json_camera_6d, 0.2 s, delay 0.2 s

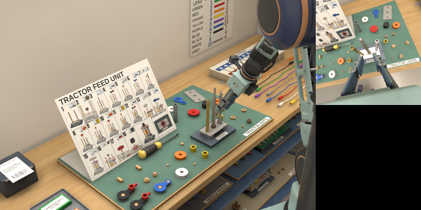R 239 5 1502, -32 59 74, 70 -38 60, 34. Base. Camera 1748, -4 -86 -52
{"arm": {"position": [0.239, 0.005, 1.502], "rotation": [-0.639, -0.713, 0.289, 0.700, -0.382, 0.604], "gripper": 0.034}, "base": [0.000, 0.000, 0.000]}

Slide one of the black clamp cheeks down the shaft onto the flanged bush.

{"arm": {"position": [0.203, 0.019, 1.464], "rotation": [-0.565, -0.693, 0.448, 0.801, -0.328, 0.502], "gripper": 0.035}, "base": [0.000, 0.000, 0.000]}
